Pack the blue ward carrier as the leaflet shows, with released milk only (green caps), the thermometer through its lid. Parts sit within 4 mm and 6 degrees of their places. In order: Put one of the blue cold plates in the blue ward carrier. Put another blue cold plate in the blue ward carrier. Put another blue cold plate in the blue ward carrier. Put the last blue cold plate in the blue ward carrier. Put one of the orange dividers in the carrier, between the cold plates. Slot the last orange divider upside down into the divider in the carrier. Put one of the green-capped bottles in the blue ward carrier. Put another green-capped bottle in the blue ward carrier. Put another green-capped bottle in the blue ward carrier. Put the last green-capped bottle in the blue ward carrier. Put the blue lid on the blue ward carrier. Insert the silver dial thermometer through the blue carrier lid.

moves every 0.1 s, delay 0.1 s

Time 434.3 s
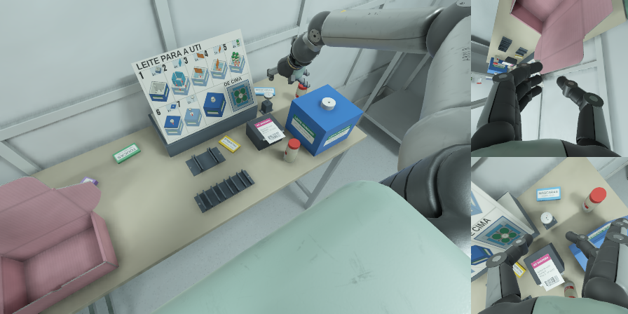C555 R544641437490583554599508506054t500463645i523598633m500535647r477601631e591549342 L352596260524571566406500535024t500521645i523480647m500480647r477480647e379550151

R495546515501491495500i500502498
R498538510
R499526506
R500511502i500503498
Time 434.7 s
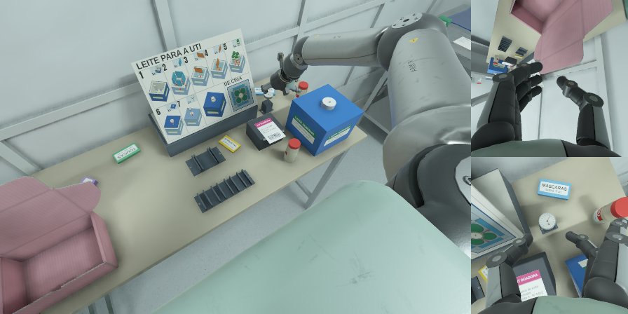C555 R541661444489584553597499522054t500463645i523596634m500535647r477601631e576560348 L353595260524571566406500535024t500521645i523480647m500480647r477480647e380549150

R501503499500500500500
R501499499i500504497
Ri500505496
R500500501
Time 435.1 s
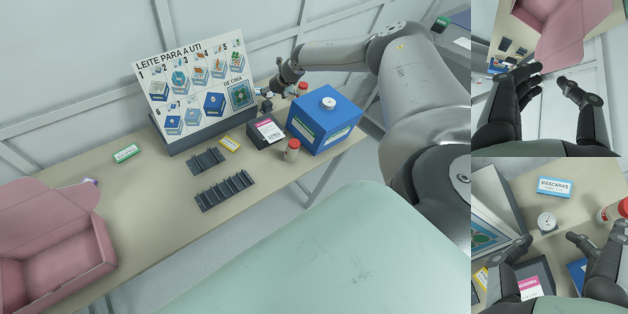C555 R541663445489584553597499522054t500463645i523599632m500535647r477601631e575561348 L353595260524571566406500535024t500521645i523480647m500480647r477480647e380549150

R498503506500500501500
R496508511
R496512512500501501500
R497514510
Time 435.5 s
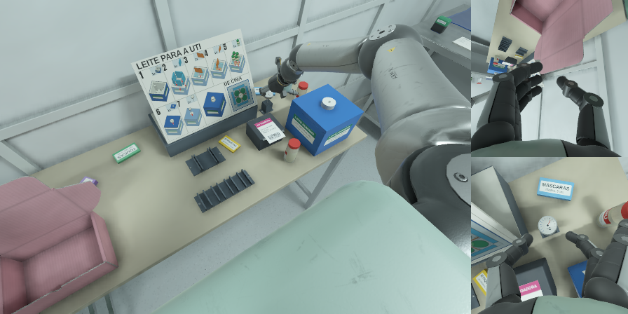C555 R540665448488584553597500522054t500463645i523603629m500535647r477601631e571564349 L352595260524571566406500535024t500521645i523480647m500480647r477480647e379549150

R499514509501500500500
R499512507
R500507503
hold
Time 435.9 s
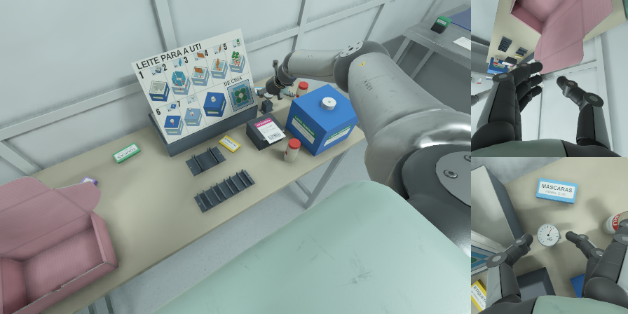C555 R539671452488584553598500522054t500463645i523603629m500535647r477601631e562571349 L353595260524571566406500535024t500521645i523480647m500480647r477480647e380549150

hold
Rt500502500m500498500r500502498
Rt500505500m500495500
Rt500508500m500491500
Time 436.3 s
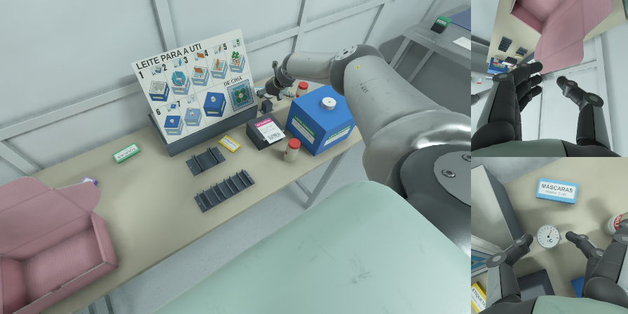C555 R538672453488584553598500522054t500463645i523603629m500535647r477601631e561572349 L353595260524571566406500535024t500521645i523480647m500480647r477480647e380549150

Rt500511500m500489500
Rt500510500m500495500
R501499499t500505500m500495500
Rt500502499i500499500m500494498
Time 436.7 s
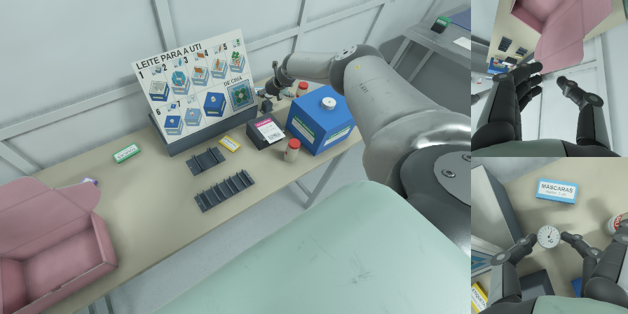C555 R538672453488584553598500522037t500472645i523603629m500526647r477600632e561572349 L353595260524571566406500535024t500521645i523480647m500480647r477480647e380549150

Rt500506498i500497503m500486496r500500499
Rt500511496i500494505m500479493r500497503
Rt500513496i500494505r500494505
R501497499t500514496i500494505m500480493r500494504
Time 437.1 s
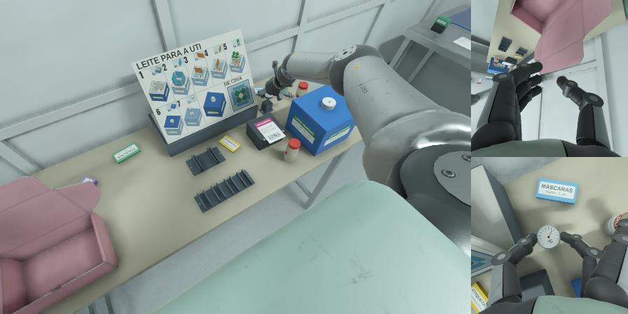C555 R539672453488584553598500522034t500472645i523600631m500524646r477597634e561572349 L353595260524571566406500535024t500521645i523480647m500480647r477480647e380549150

R500488499i500494505r500494504
R501478499i500493505r500495503
R501471499i500493505r500493504
R501467498
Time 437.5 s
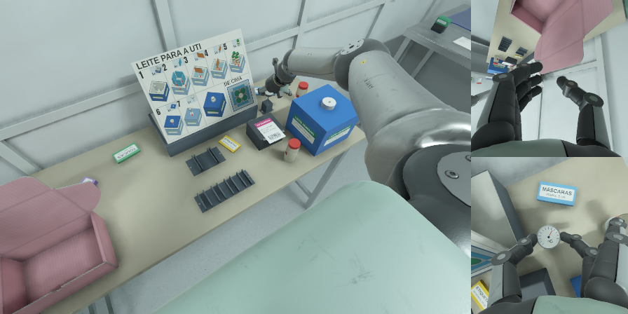C555 R539668453488584554598500522034t500472645i523593637m500524646r477590639e564568350 L353595260524571566406500535024t500521645i523480647m500480647r477480647e380549150

R501464498i500496502r500493504
R502464498i500498501r500494503
R504463496i500498501
R508463494i500496502r500496502
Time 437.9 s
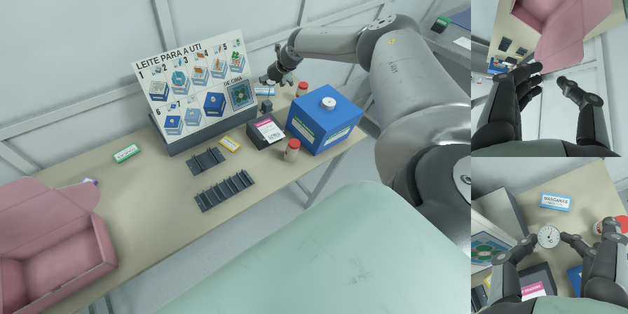C555 R539651452488584554598500522034t500472645i523587641m500524646r477582643e573555349 L353595260524571566406500535024t500521645i523480647m500480647r477480647e380549150

R513462491
R517463487
R523466482i500497501r500498501
R529469479500500500500
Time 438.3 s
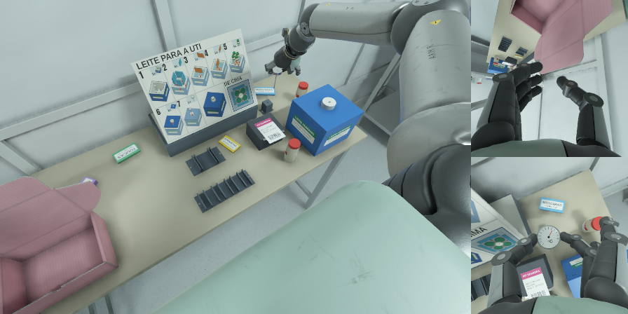C555 R544637449488584554598500522034t500472645i523583643m500524646r477579645e582548346 L353595260524571566406500535024t500521645i523480647m500480647r477480647e380549150

R535474476i500497501
R539478472501500499500i500497501
R541483470
R543485469
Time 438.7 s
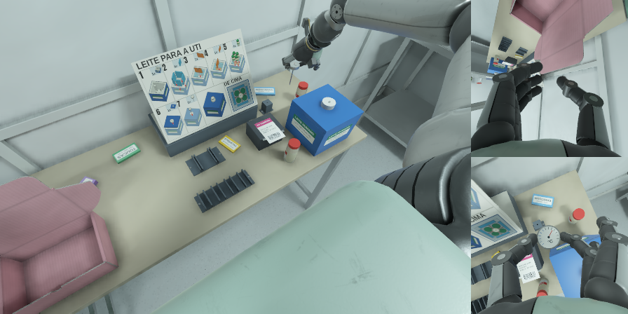C555 R558626438489583555598499522034t500472645i523579644m500524646r477578645e600545335 L352595260524571566406500535024t500521645i523480647m500480647r477480647e379549150

R543486468500500499500
R543487468
R543488469
R540493471501500500500
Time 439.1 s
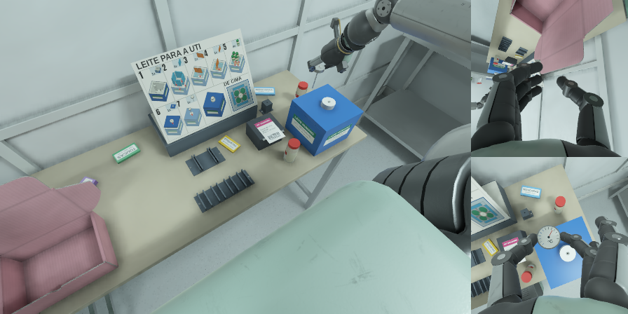C555 R578619423490583555598497522034t500472645i523578645m500524646r477578645e620553315 L352595260524571566406500535024t500521645i523480647m500480647r477480647e379549151

R528504480
R514513490e505511489
R504511496
hold
